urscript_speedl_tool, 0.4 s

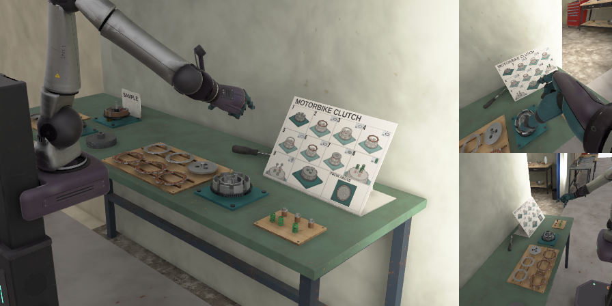R 8 455 1561, 0 64 77, 100 0 0, 72, tips 15 -12 123, 16 106 124, 7 43 74, -10 40 66, -21 39 60. Base. Camera 787, 0 36 93, 100 0 0

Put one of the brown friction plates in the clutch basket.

speedl(in_tool([-0.064, 0.000, 0.052, 0.00, 0.00, 0.00]), a=5)
rq_move(65)
set_thumb([0.000, 0.000, 0.000])
set_index([0.000, 0.000, 0.000])
set_middle([0.000, 0.000, 0.000])
set_ring([0.000, 0.000, 0.000])
set_little([0.000, 0.000, 0.000])
set_base([0.000, 0.000, 0.000])
